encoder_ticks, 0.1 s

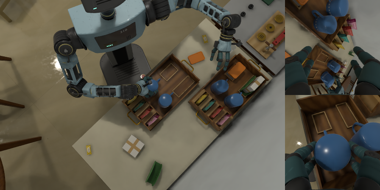R joints 30 19 -53 113 56 -77 63, 359 88 878, -2 64 -77, 100 3 0, 65, tips 19 -41 131, 19 40 131, -19 42 131, -19 -41 131. L joints -33 47 57 118 -91 80 -29, 398 462 994, 63 -32 -71, 67 -25 70, 94, tips 19 55 131, 19 -55 131, -19 -55 131, -19 55 131. Torso joints 683. Base. Camera 552 -34 2021, -14 5 -99, 38 93 -1
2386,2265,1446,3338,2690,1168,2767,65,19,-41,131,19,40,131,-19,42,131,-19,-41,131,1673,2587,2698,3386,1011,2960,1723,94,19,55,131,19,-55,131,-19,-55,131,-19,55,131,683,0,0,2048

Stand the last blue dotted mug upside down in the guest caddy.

2379,2269,1442,3334,2686,1178,2760,50,18,-27,130,19,20,129,-19,21,129,-19,-20,129,1673,2587,2699,3386,1011,2960,1722,94,19,56,131,19,-55,131,-19,-56,131,-19,55,131,683,0,0,2048
